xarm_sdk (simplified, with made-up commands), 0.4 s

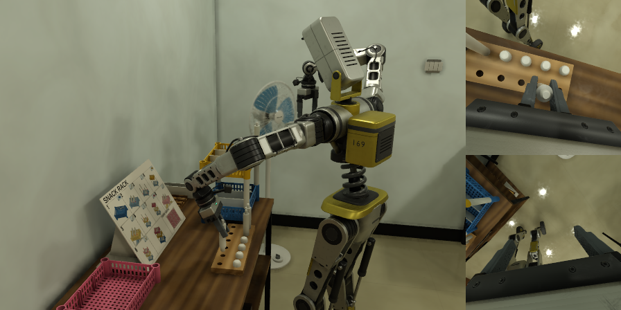R 377 -278 389, 0 0 -100, 0 -100 0, 110. L 231 448 115, -40 -26 -88, -55 84 0, 22. Base. Camera -735 1477 867, 63 -71 -32, -74 -67 -1
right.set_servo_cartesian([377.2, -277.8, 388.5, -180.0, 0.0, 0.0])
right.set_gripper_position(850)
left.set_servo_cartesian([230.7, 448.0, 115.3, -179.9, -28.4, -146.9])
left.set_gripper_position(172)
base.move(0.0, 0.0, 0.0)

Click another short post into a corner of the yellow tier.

right.set_servo_cartesian([377.3, -277.9, 388.4, -180.0, 0.0, 0.0])
left.set_servo_cartesian([266.3, 405.9, 193.1, -179.8, -29.0, -137.0])
left.set_gripper_position(0)
